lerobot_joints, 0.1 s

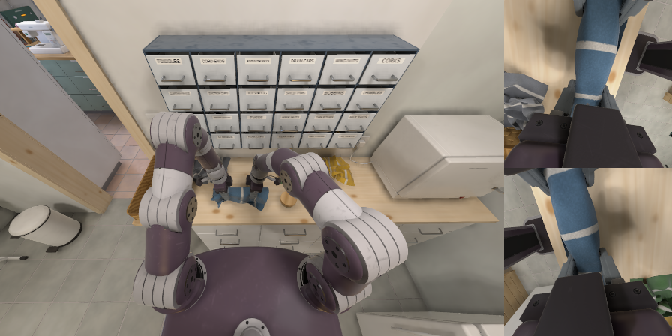R joints -22 13 72 54 15 38 -80, 435 -3 112, 1 17 -98, 100 0 0, 43. L joints -6 47 -5 119 26 20 -109, 429 119 113, 0 -15 -99, -100 -1 0, 46. Torso joints 805. Base. Head 0 52. Camera 18 0 824, 62 0 -78, 0 -100 0
{"right_j1.pos": -21.5, "right_j2.pos": 12.5, "right_j3.pos": 72.0, "right_j4.pos": 54.3, "right_j5.pos": 15.0, "right_j6.pos": 38.0, "right_j7.pos": -79.8, "right_grip.pos": 46, "left_j1.pos": -5.7, "left_j2.pos": 47.4, "left_j3.pos": -5.1, "left_j4.pos": 119.0, "left_j5.pos": 26.5, "left_j6.pos": 19.5, "left_j7.pos": -108.5, "left_grip.pos": 49, "t1.pos": 804.8, "forward.pos": 0.0, "left.pos": 0.0, "turn_left.pos": 0.0, "pan.pos": 0.0, "tilt.pos": 51.5}

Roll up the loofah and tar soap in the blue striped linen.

{"right_j1.pos": -23.1, "right_j2.pos": 6.2, "right_j3.pos": 75.7, "right_j4.pos": 59.9, "right_j5.pos": 16.1, "right_j6.pos": 35.3, "right_j7.pos": -79.6, "right_grip.pos": 44, "left_j1.pos": -6.2, "left_j2.pos": 44.0, "left_j3.pos": -2.5, "left_j4.pos": 124.2, "left_j5.pos": 32.9, "left_j6.pos": 16.0, "left_j7.pos": -114.9, "left_grip.pos": 46, "t1.pos": 804.8, "forward.pos": 0.0, "left.pos": 0.0, "turn_left.pos": 0.0, "pan.pos": 0.1, "tilt.pos": 51.5}
